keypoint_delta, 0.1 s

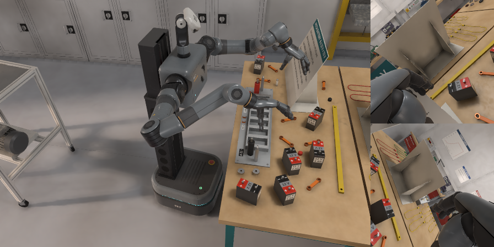R 300 884 928, 38 87 -31, 92 -30 26, 96, tips 17 -13 122, 29 106 123, 6 107 125, -18 107 121. L 492 935 1359, 0 100 0, -93 0 37, 96, tips 17 13 122, 29 -106 123, 6 -107 125, -18 -107 121. Base. Camera 1229, -5 68 73, 100 7 0

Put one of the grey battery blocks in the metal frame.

R497527488448509556463538519t500500500i500500500m500500500r500500500 L500500500 B500500500
